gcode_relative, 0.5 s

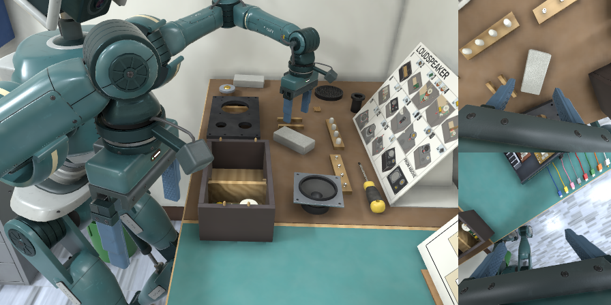R 381 -312 309, 0 0 -100, 0 -100 0, 110. L 410 389 106, 0 0 -100, -39 -92 0, 72. Base. Camera 606 -600 656, -31 76 -57, 93 38 0

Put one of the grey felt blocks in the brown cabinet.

T2 G91 G1 X0.5 Y1.2 Z-15.3
